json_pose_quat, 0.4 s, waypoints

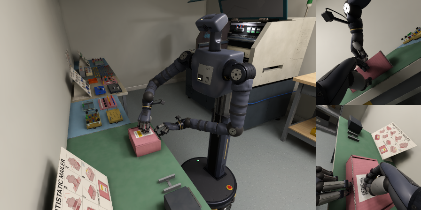R 517 -80 950, 4 4 -100, 71 71 6, 3, tips 18 38 124, 21 56 125, 4 56 125, -12 57 121, -28 59 109. L 435 -73 886, 76 -14 -64, -63 12 -77, 30, tips 13 -42 122, 20 -87 125, 4 -86 125, -10 -41 66, -22 -39 59. Base. Camera 931 778 1613, -45 -77 -45, -85 52 -5
{"right": {"position": [0.517, -0.080, 0.950], "rotation": [0.013, 0.382, 0.924, 0.025], "gripper": 0.003, "thumb": [0.018, 0.038, 0.124], "index": [0.021, 0.056, 0.125], "middle": [0.004, 0.056, 0.125], "ring": [-0.012, 0.057, 0.121], "little": [-0.028, 0.059, 0.109]}, "left": {"position": [0.435, -0.073, 0.886], "rotation": [0.272, -0.580, 0.696, -0.325], "gripper": 0.030, "thumb": [0.013, -0.042, 0.122], "index": [0.020, -0.087, 0.125], "middle": [0.004, -0.086, 0.125], "ring": [-0.010, -0.041, 0.066], "little": [-0.022, -0.039, 0.059]}, "base": [0.000, 0.000, 0.000]}

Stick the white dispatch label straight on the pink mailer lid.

{"right": {"position": [0.502, -0.078, 0.948], "rotation": [0.011, 0.383, 0.924, 0.024], "gripper": 0.007, "thumb": [0.017, 0.034, 0.125], "middle": [0.004, 0.057, 0.125], "ring": [-0.012, 0.056, 0.121], "little": [-0.028, 0.060, 0.109]}, "left": {"position": [0.437, -0.072, 0.887], "rotation": [0.273, -0.581, 0.694, -0.325], "gripper": 0.031, "index": [0.021, -0.088, 0.125], "middle": [0.004, -0.087, 0.125], "little": [-0.021, -0.039, 0.059]}}
